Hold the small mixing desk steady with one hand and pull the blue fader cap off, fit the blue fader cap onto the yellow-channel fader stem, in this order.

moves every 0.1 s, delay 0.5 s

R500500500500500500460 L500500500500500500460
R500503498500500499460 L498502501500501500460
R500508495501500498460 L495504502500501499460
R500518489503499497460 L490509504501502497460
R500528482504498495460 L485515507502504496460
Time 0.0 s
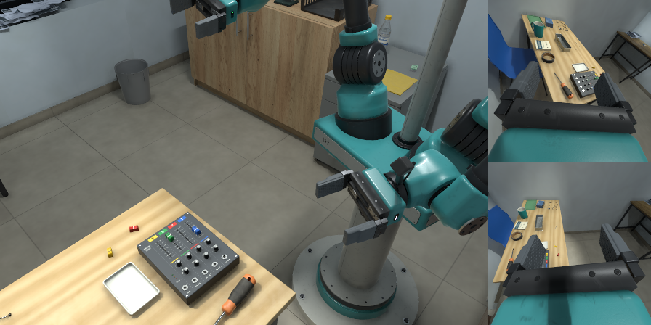C541 R465579463421512440440475576094 L536625362406512469468489594094

R500537476506498492468 L479520509502506495460
R500543473507498491500 L476523511502507494460
R500547471507498491500 L474524511502507494460
R500548471506499491500 L474524512501507494465
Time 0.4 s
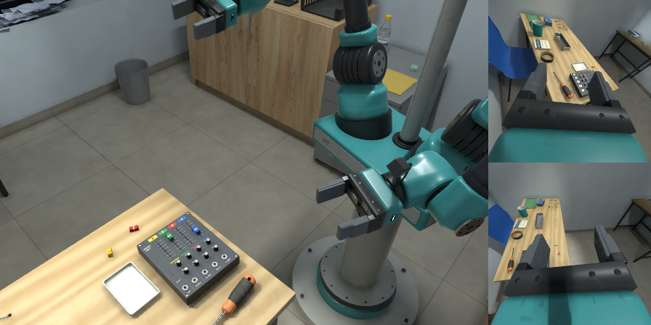C541 R465581462421514440439475575072 L534626362405513470469489594066

R500548471506499490500 L475526512501507493500
R500548472506499490500 L475526511501507493500
R501548472506499491500 L475525511500507493500
R501547472506499491500 L476525511500507493500
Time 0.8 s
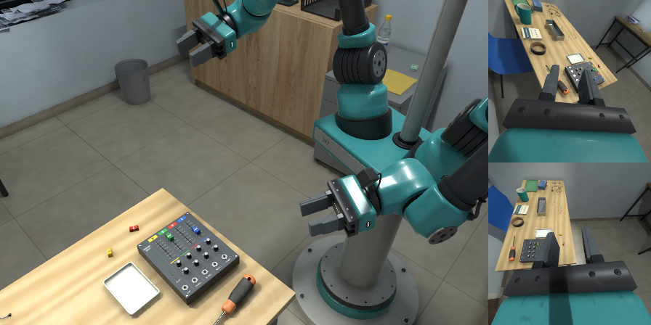C541 R465598451425528440434476571036 L525635366405521479476489596030

R500548472506500491500 L475527511500507493500
R500547473505500491500 L476527511499506493500
R501548472504500491500 L476527511499506492500
R501546474504501491500 L478526511498506492500
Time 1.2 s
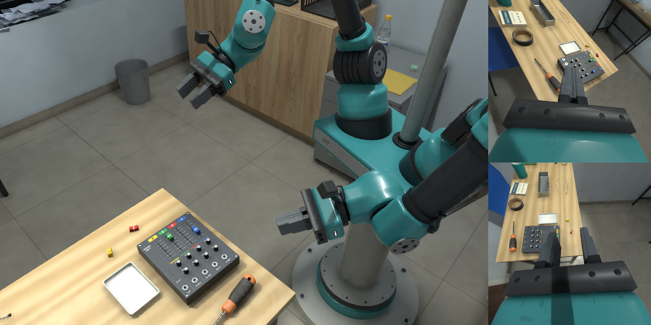C541 R465619439431544442430479568035 L514646371405531489485489598000

R500548473504501491500 L477528510498506492500
R500548474503502491500 L478528510498506491500
R500549474503502490500 L479529509497506491500
R501547476502503490500 L480529509496506491500
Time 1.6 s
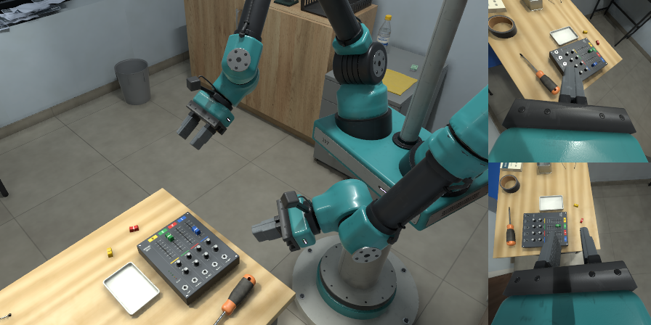C541 R465640426438557446427483567035 L503658376409540498494491599000

R501543478501503491500 L483527507496505491500
R501536483500503492500 L487521506497504492500
R500525489500502494500 L492514504498503494500
R500516493500501496500 L496509502
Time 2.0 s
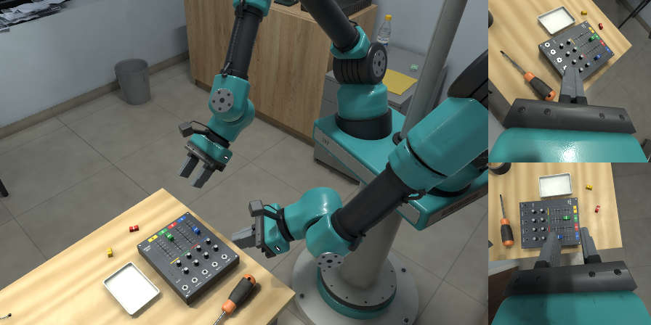C541 R465661415445568451427490568035 L493670380415552504502495600000

R501508496 L498504501499500498500
R500504498 L499502501
R500501499
L500501500
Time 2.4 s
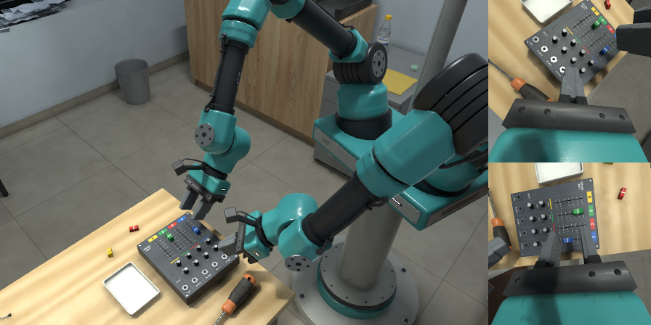C541 R465678406452575455430498571035 L486680383422562507509499600000

hold
hold
L499500500
R500502498 L496501498
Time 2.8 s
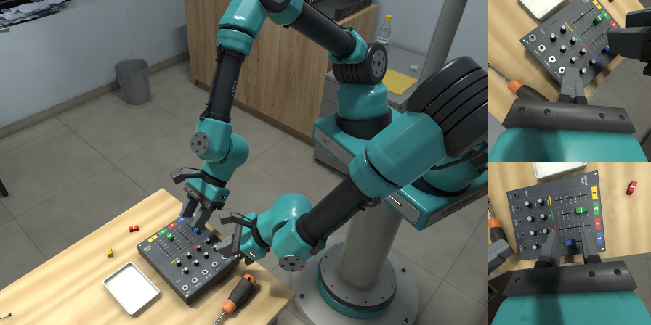C541 R465682404454576455430500571035 L485682384424564507509500600000

R499505496 L494503497
R499510496 L494509497
R499513497500501500500 L495514497
R500513498 L497514498
R500510500 L499511499
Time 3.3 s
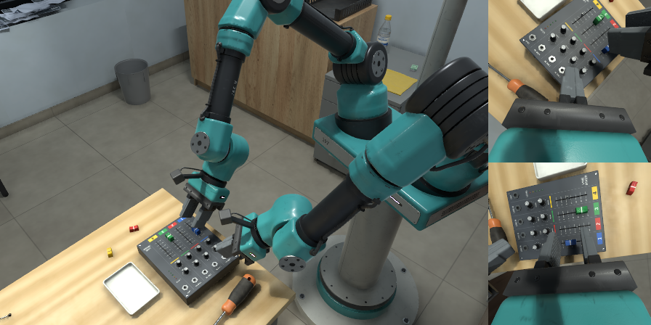C541 R466682404454576455430500571035 L485683384424564507509500600000

R500506501 L500508500
R500504500 L499507500
hold
R500501500
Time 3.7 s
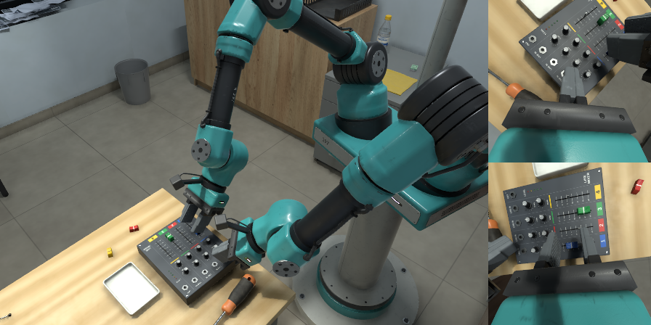C541 R465685403454576455430500572035 L482686383424564507509500600000

R500501500500500500465
hold
R500500500
hold
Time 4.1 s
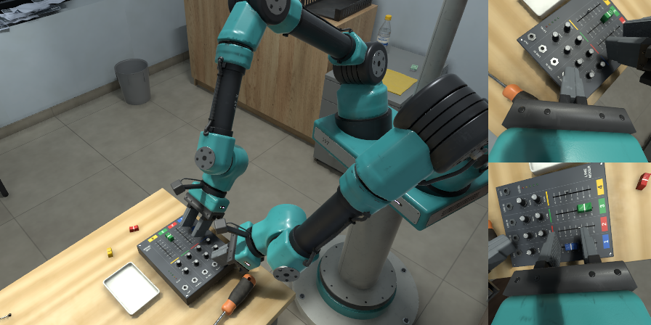C541 R465688403454576455431500572035 L482688382423564507509500600000

hold
hold
R500498500
R500495500
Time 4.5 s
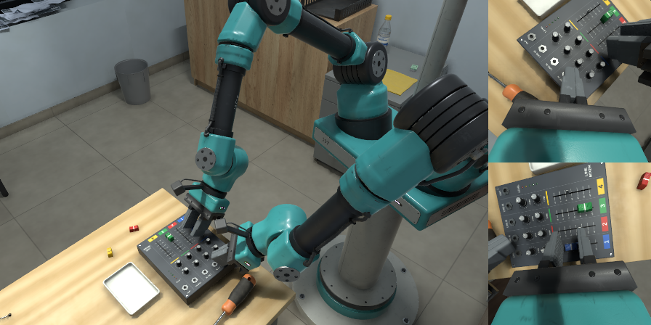C541 R465689403454576455430500572024 L482688382423563507509500600000

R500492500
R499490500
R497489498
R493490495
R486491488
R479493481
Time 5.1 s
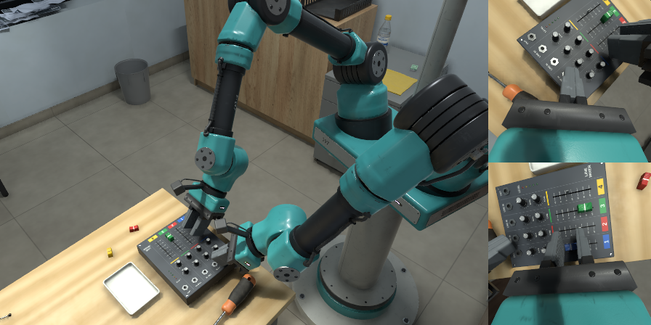C541 R465688403454576455431500572023 L482688382423563507509500600000

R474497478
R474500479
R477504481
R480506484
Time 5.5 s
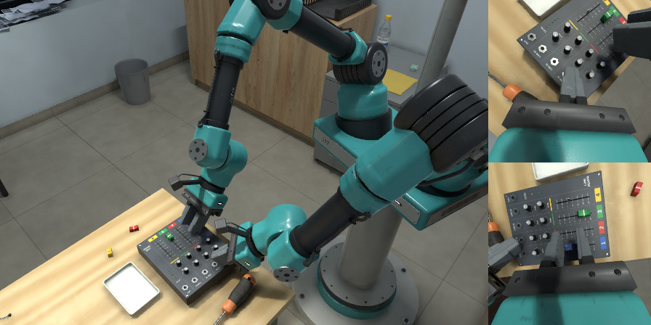C541 R464684402453576456431500572024 L482688382423563507509500600000

R487507489
R493507494
R497505498
R499504500
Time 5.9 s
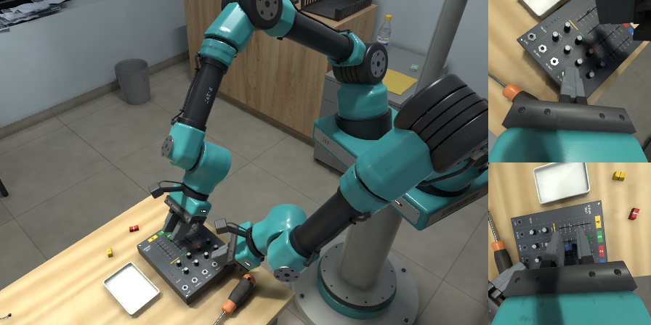C541 R454682393454577456431500572023 L482688382423563507509500600000

hold
R500502500
hold
hold
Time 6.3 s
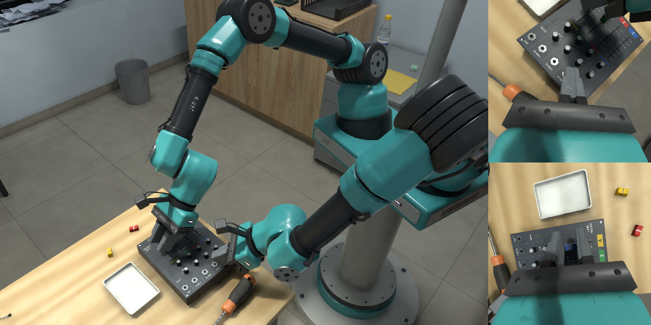C541 R448685388454577455430500572023 L482688382423563507509500600000

hold
R500501500
R501502500
R501503500
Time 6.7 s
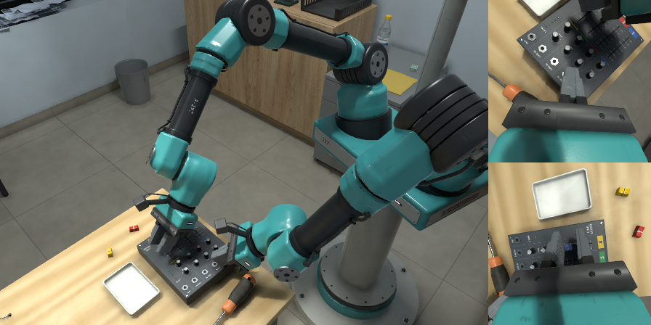C541 R448686388454577455430500572023 L482688382423563507509500600000

R500504500
R499505500
R500506500
R500507500
R500509500
R500510500
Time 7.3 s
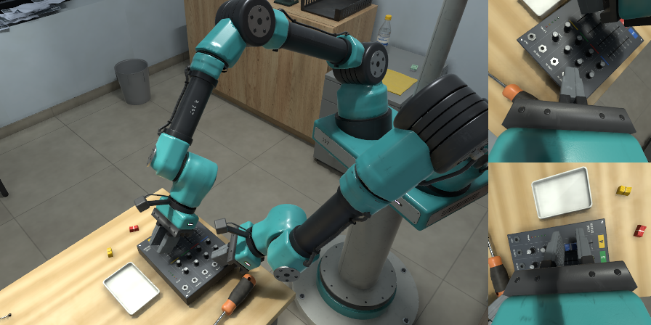C541 R448686388454577455431500572023 L482688382423563507509500600000

R500509500
hold
hold
R500504500
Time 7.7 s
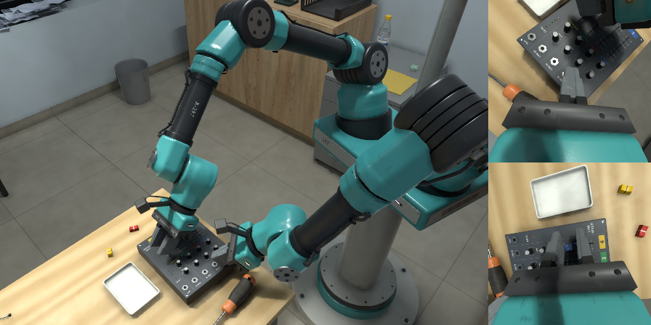C541 R448688388454576455430500572023 L482688382423563507509500600000

R500501500
R500500500
hold
R500499501
hold
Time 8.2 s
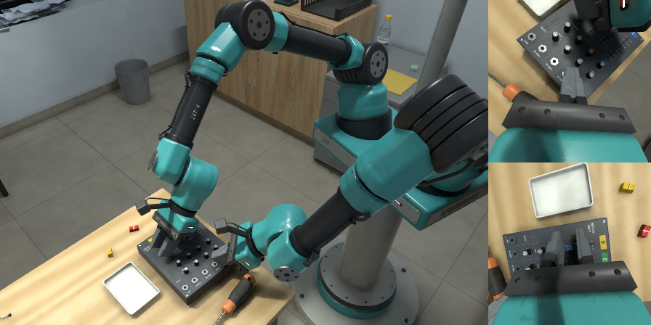C541 R448689388453576455430500572023 L482688382423563507509500600000

hold
R500499500
hold
R500499500500500500510
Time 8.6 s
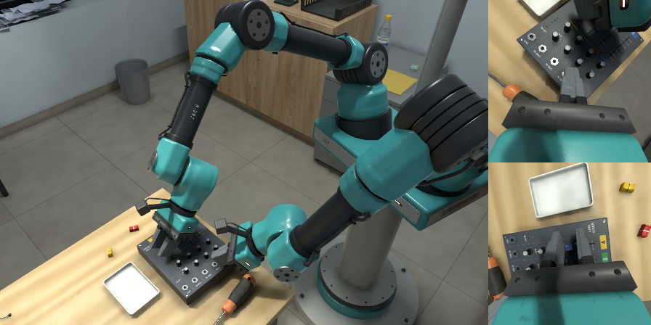C541 R448689388454576455430500572023 L482688382423563507509500600000

R500499500500500500509
hold
hold
L500507500
R500495500 L500502500
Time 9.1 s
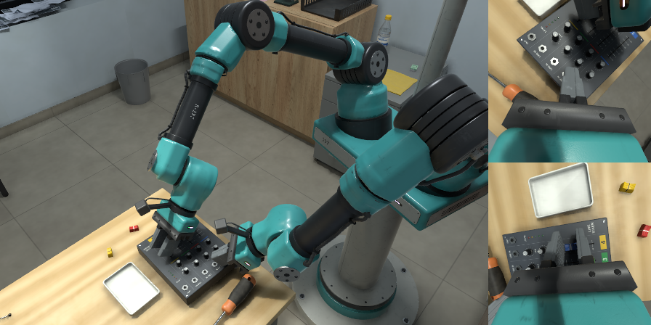C541 R448689388454577455431500572023 L482688382423563507509500600000

R500488501 L501495500500500499540
R502477503 L503481500500500499540
R506469505500500500540 L507468499500500500540
R512461511500500500540 L515461498500500500540
R517461516500500500540 L523461498500500499540
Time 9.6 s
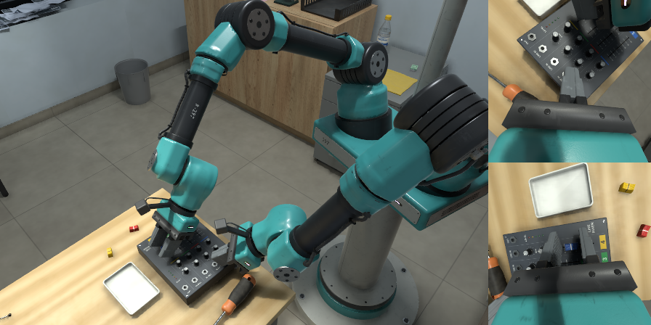C541 R448689388454577455430500572032 L482688382423564507509500600000

R520465519500499500540 L527465498500500500540
R519476518500500499540 L527475497500500500540
R515485515500500499532 L521484498500500500540
R510492510 L513491499500500500540
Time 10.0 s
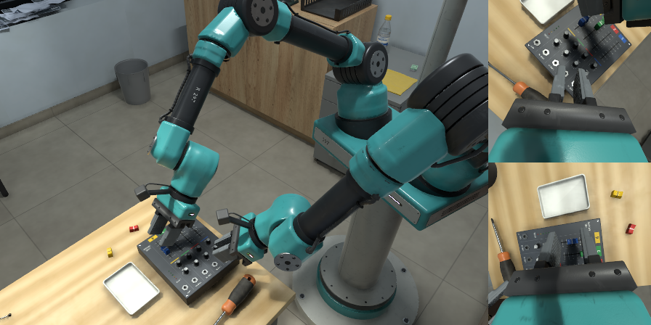C541 R450677390453576455431500572040 L484679382423564507509500600022

R505496505 L507497500
hold
L500500500
hold
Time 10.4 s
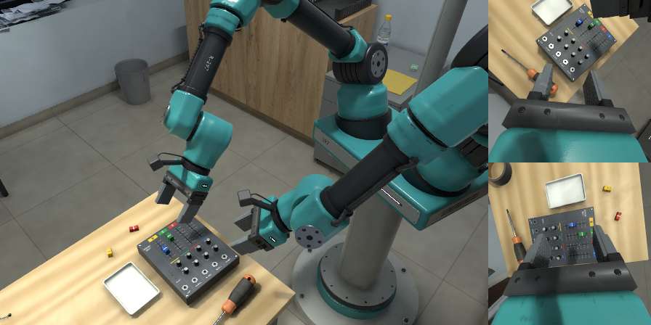C541 R458664398454576455430500572076 L496665381423564507509500600058

hold
hold
hold
hold
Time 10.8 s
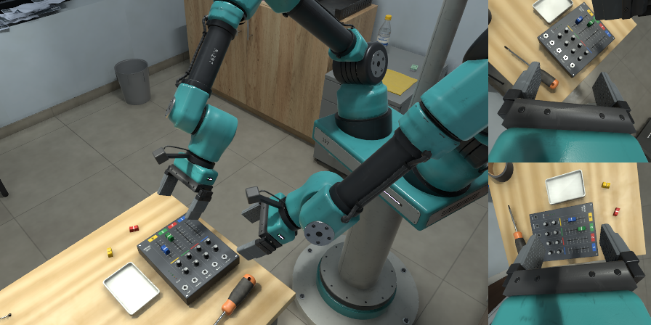C541 R460662400454577455430500572094 L498664381423564507509500600093

hold
hold
hold
hold
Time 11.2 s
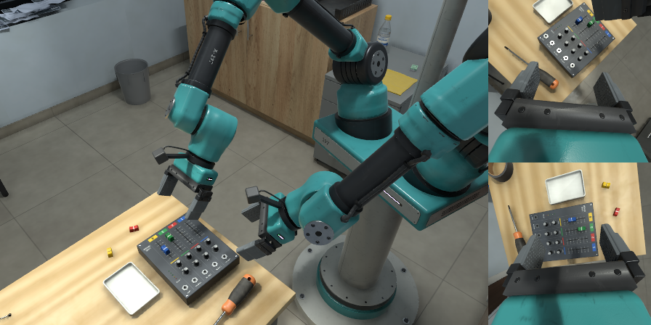C541 R460662400454577455430500572094 L498664381423564507509500600093

hold
hold
hold
hold
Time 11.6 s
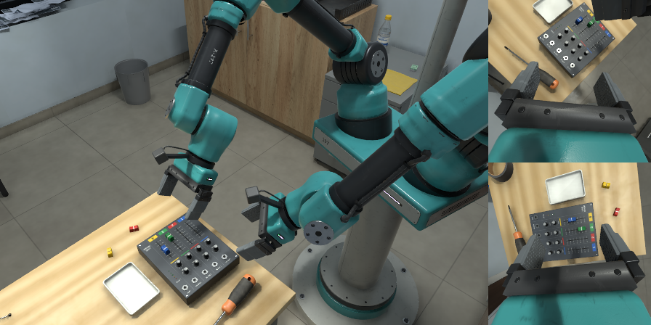C541 R460662400454577455430500572094 L498664381424564507509500600093

done
